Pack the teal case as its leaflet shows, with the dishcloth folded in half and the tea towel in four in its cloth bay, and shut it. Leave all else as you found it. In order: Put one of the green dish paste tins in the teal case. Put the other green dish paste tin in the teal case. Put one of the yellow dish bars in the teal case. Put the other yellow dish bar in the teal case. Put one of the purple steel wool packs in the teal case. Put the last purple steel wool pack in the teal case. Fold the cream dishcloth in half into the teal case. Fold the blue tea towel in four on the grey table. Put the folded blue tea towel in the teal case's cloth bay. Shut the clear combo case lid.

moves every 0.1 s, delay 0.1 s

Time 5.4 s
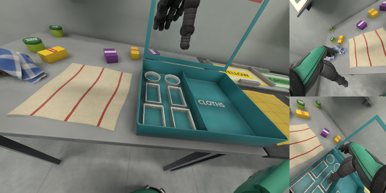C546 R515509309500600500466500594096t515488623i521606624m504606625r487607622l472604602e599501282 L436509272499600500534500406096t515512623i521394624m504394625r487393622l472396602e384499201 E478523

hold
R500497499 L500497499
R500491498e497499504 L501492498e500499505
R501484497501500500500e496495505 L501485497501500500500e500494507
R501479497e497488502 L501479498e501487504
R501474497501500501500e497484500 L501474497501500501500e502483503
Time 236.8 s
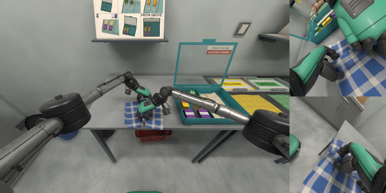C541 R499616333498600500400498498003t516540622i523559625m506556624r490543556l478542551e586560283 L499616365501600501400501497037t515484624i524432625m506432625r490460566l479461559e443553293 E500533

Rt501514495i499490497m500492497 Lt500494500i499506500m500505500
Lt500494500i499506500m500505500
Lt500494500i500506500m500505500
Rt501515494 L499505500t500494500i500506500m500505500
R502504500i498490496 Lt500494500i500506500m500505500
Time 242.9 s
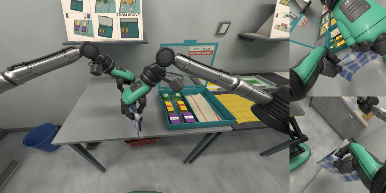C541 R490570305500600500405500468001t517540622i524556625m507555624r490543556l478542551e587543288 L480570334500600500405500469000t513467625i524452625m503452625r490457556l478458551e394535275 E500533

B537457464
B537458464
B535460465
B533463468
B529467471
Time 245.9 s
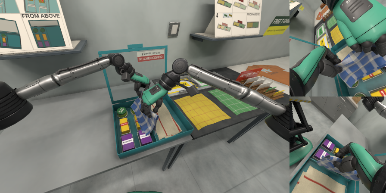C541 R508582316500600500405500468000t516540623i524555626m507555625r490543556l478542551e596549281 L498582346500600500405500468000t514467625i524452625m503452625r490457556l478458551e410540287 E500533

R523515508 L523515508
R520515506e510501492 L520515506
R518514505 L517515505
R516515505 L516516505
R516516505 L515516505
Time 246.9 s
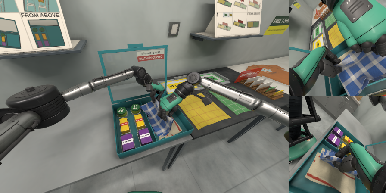C541 R527599323500600500405500468000t516540623i524555626m507555625r490543556l478542551e604553272 L518598352500600500405500468000t514467625i524452625m503452625r490457556l478458551e430547292 E500533

R516517505 L515517505e520504501
R516516505 L516516505
R515516504 L515515505
R514515504 L514515504
R511511504 L510511503
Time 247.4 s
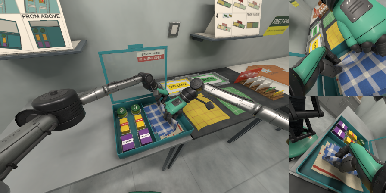C541 R535608326500600500405500468000t516540623i524555626m507555625r490543556l478542551e605555270 L526608355500600500405500468000t514467625i524452625m503452625r490457556l478458551e441550293 E500533

L505505502
hold
hold
hold
Rt501517493i498491496m499491496 Lt504477492i497510496m502508495r499500501l500501501
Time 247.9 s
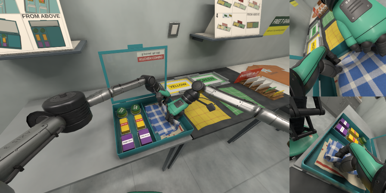C541 R538611327500600500405500468001t516540623i524555626m507555625r490543556l478542551e606556270 L528610356501600500405501468000t514467625i524452625m503452625r490457556l478458551e445552293 E500533

Rt500507497i499498498m499498498r500499503l500500501 Lt503487496i499500499m503499498r500502503
Rt499494500i500506500m499507500r500499504l500499504 Lt502499499i500488502m502489500r500504506l501501504
Rt499489501i500509500m500510500r500498506l501498505 Lt501504500i500486501m502484501r500502508l501502505
Rt499487502i500510501m500510501r500499504l500499503 Lt501506500i500482500m501485500
Rt500492501i500505500m500505500l500500502 Li500487499m501492500
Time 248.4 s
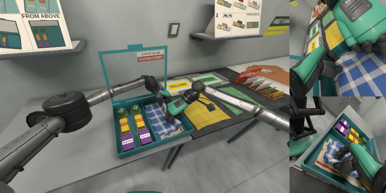C541 R538611327500600500405500468015t515533624i523562625m506563625r490541561l478540556e606556270 L528611356501600500405501468013t515468624i524442627m506439625r490460563l479460555e445552293 E500533

Rt500498500m500501500r500500502l500500502 Li500495499m500498500r500500502l500500502
Rr500500502
Rr500500502 Ll500500502
Rr500500502l500500501
hold
Ll501500501
Rl501499501
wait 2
R504493501 L503490500
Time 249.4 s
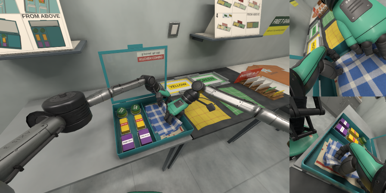C541 R538611327500600500405500468022t515528624i523565625m506565625r490541566l479539559e606556270 L528611356501600500405501468023t515472624i524434625m506434625r490460566l479461559e445552293 E500533

R507486502 L505479501
R506479502 L504466501
R504476501 L501462500
R502471501e503488502 L500465500
R501470500e503487502 L500474500
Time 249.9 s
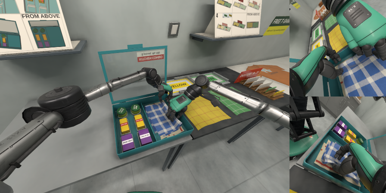C541 R540603328500600500405500468022t515528624i523565625m506565625r490541566l479539559e607554269 L530599357500600501405501468023t515472624i524434625m506434625r490460566l479461559e444547294 E500533

R500475500 L500486499
R500482500 L500495500
R499491500 L500499500
hold
R500499500
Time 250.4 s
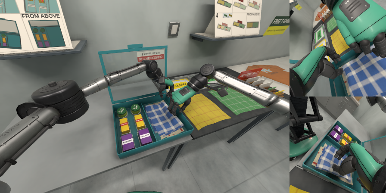C541 R541592328500600500405500468022t515528624i523565625m506565625r490541566l479539559e608549270 L530592357500600500405500468023t515472624i524434625m506434625r490460566l479461559e444543294 E500533

hold
hold
B498506500
B495517500
B491529500
B487538500
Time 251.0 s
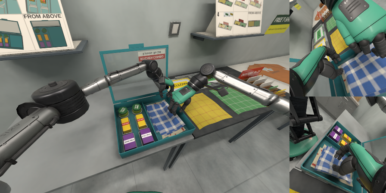C541 R540592327499600500405499468022t515528624i523565625m506565625r490541566l479539559e608549270 L529592356500600500405500468023t515472624i524434625m506434625r490460566l479461559e444543294 E500533

B485545501
B484550501
B484551501
B484548500
B486542500
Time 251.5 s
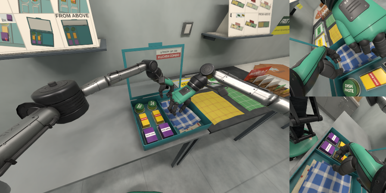C541 R541592328500600500405500468022t515528624i523565625m506565625r490541566l479539559e610549271 L530592357500600500405501468023t515472624i524434625m506434625r490460566l479461559e447543295 E500533

B489534500
B492523501
B496511500
hold
hold
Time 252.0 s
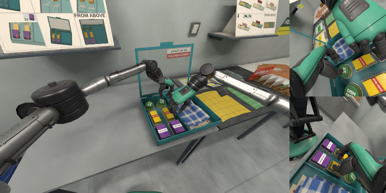C541 R541592328500600500405501468022t515528624i523565625m506565625r490541566l479539559e609549271 L530592357501600501405501468023t515472624i524434625m506434625r490460566l479461559e445544295 E500533

hold
hold
hold
hold
hold
